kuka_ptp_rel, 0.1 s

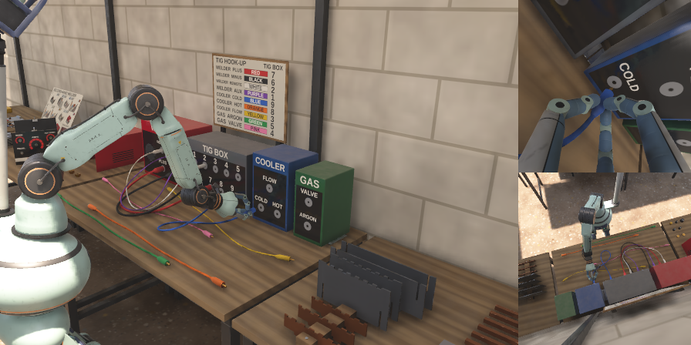R joints 26 45 111 -28 -49 71, 603 -226 70, 89 -7 -46, 17 -87 47, 10, tips 0 -16 145, 6 4 142, -13 10 146. Torso joints 276. Base. Camera -529 -1393 782, 68 66 -33, 70 -71 1

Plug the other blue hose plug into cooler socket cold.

PTP_REL {A1 0.27, A2 0.38, A3 -1.11, A4 -1.79, A5 0.37, A6 0.95}
GRIP(0.0)
